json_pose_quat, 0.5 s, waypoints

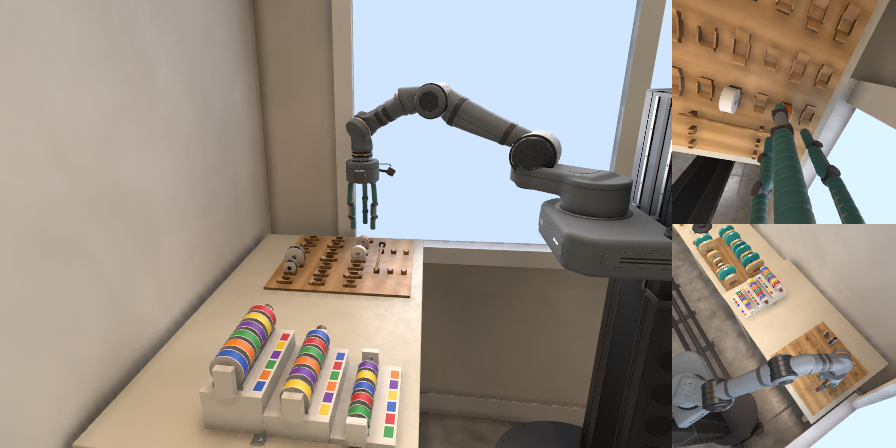R 617 -285 86, -1 1 -100, 86 -50 -1, 55. Base. Camera 434 1081 556, 19 -93 -32, -98 -19 -3
{"arm": {"position": [0.617, -0.285, 0.086], "rotation": [0.007, -0.867, -0.498, 0.003], "gripper": 0.055}, "base": [0.000, 0.000, 0.000]}

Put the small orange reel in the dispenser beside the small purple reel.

{"arm": {"position": [0.621, -0.305, 0.083], "rotation": [0.002, -0.867, -0.498, 0.003]}}
